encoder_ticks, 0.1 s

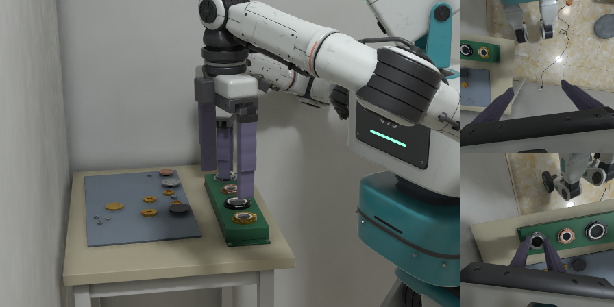R joints -57 68 77 129 -88 112 -128, 238 -467 852, 0 0 -100, 56 83 0, 35. L joints 117 6 -88 73 -65 102 -109, 440 -16 1013, 0 0 -100, 0 100 0, 128. Torso joints 233. Base. Camera 902 1015 1414, -39 -87 -31, -91 42 -1
1404,2817,2924,3514,1044,3323,595,35,3381,2115,1051,2880,1307,3211,804,128,233,0,0,2048

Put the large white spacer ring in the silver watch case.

1404,2817,2924,3514,1044,3323,595,50,3381,2115,1051,2880,1307,3211,803,128,233,0,0,2048
